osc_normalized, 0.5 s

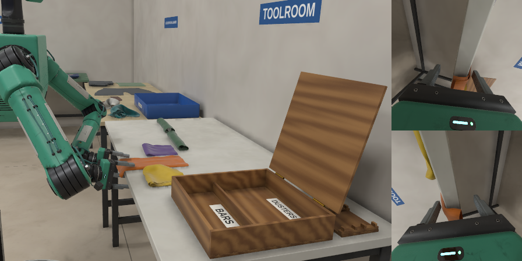R 454 -91 826, 96 19 -20, -20 -1 -98, 83. L 448 25 826, 97 -15 -20, 20 0 98, 80. Base. Camera 292 -1525 1378, 28 93 -24, 96 -28 4

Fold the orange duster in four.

[0.010, -0.001, -0.042, 0.000, 0.000, 0.000, -0.51, 0.006, 0.002, -0.041, 0.000, 0.000, 0.000, -0.46, 0.000, 0.000, 0.000]
